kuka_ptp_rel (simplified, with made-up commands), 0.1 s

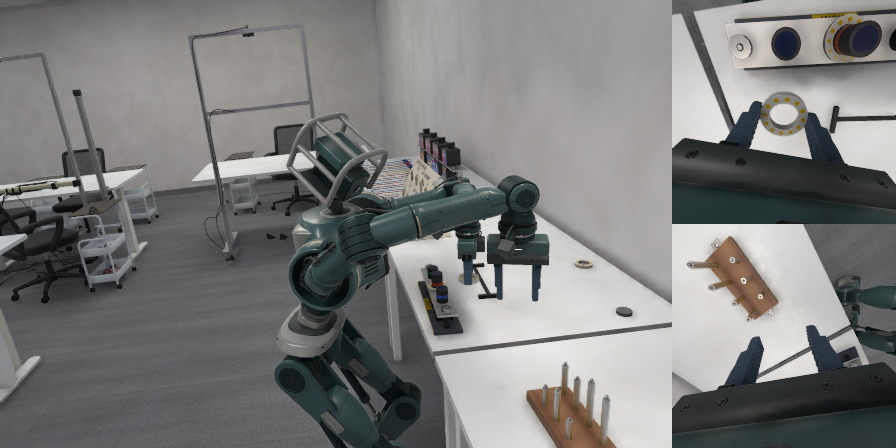R joints 140 40 -129 74 -55 97 115, 499 -315 267, 1 1 -100, -100 3 -1, 55. L joints 101 20 -82 104 -78 99 -95, 386 25 141, 0 1 -100, 0 100 1, 55. Torso joints 318. Base. Camera 460 -1242 747, -32 89 -32, 95 30 -11

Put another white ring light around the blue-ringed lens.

R: PTP_REL {A1 -0.02, A2 0.04, A3 -0.02, A4 0.06, A5 -0.02, A6 -0.06, A7 0.01}
L: PTP_REL {A1 -0.26, A2 -0.55, A3 0.96, A4 2.58, A5 0.52, A6 0.16, A7 -0.51}
L: GRIP(44.6)
